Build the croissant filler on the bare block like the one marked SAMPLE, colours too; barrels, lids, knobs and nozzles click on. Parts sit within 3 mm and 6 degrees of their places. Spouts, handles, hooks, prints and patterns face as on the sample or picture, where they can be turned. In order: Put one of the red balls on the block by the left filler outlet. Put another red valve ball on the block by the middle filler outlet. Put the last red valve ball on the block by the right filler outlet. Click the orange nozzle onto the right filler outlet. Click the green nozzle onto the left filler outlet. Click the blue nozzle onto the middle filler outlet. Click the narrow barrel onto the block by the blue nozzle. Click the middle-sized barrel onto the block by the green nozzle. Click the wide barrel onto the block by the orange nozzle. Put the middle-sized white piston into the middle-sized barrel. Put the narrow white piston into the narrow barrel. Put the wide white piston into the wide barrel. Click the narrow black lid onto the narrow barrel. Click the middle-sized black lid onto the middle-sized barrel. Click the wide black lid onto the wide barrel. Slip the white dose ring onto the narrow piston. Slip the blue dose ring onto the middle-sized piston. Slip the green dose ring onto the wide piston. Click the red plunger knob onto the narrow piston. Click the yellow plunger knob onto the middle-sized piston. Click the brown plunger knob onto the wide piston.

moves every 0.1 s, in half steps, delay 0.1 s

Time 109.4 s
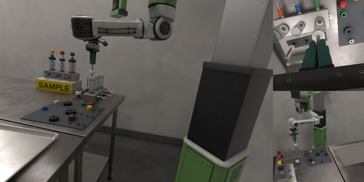C514 R431533507500600500488500401009e442485426

hold
hold
R500498500
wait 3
R500512500
R500528500
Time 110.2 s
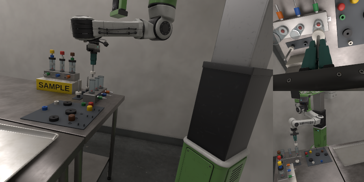C514 R431533507500600500488500401009e442486426

R500540500
R500544500
R500542500
R500536500e504514496
R500540500
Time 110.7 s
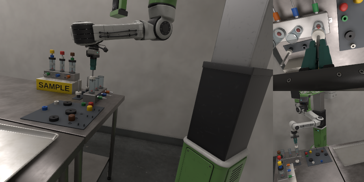C514 R431544507500600500488500401009e443492425

R500550500
R500556500
R502550498
R502540500500500502500
R500528500
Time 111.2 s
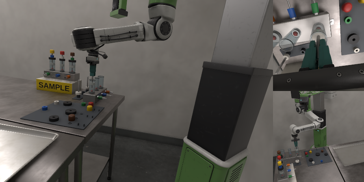C514 R431554507500600500488500401009e445498425

R500518500
hold
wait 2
R500506500500500500515
hold
hold
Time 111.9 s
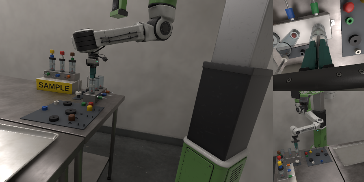C514 R431556507500600500488500401009e445499425

hold
hold
hold
R500490500
R500476500
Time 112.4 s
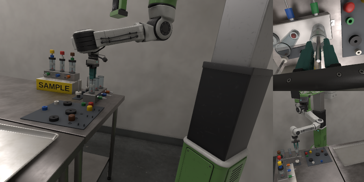C514 R431557507500600500488500401024e445499425

R502454500e492472498
R502432500e488458500
R500424502
R498430504
R492450516
